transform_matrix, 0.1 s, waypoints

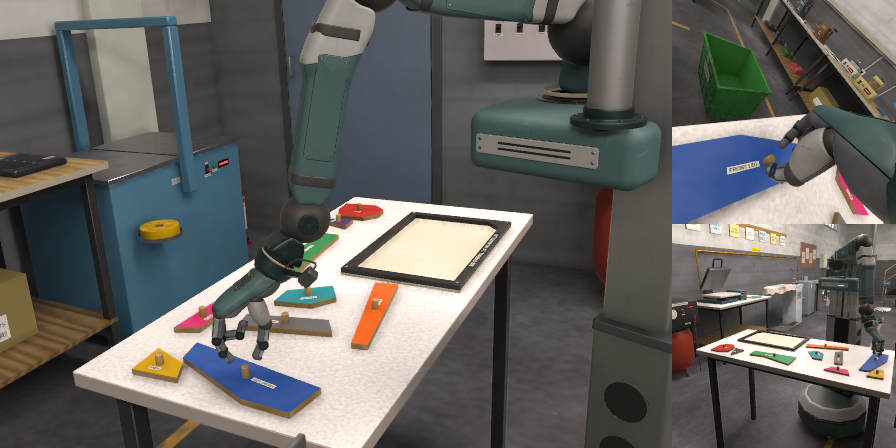R 356 470 852, -2 1 -100, 58 81 0, 15, tips 16 26 124, 16 68 124, 6 43 73. Base. Camera -429 985 1369, 70 -64 -32, -69 -72 -5
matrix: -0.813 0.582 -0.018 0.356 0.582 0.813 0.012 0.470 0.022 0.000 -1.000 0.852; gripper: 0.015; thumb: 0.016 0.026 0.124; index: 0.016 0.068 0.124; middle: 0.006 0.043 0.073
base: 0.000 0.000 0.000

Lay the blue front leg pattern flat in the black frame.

matrix: -0.813 0.582 -0.018 0.358 0.582 0.813 0.015 0.471 0.024 0.001 -1.000 0.841; gripper: 0.013; thumb: 0.015 0.026 0.124; index: 0.016 0.067 0.125; middle: 0.006 0.044 0.074
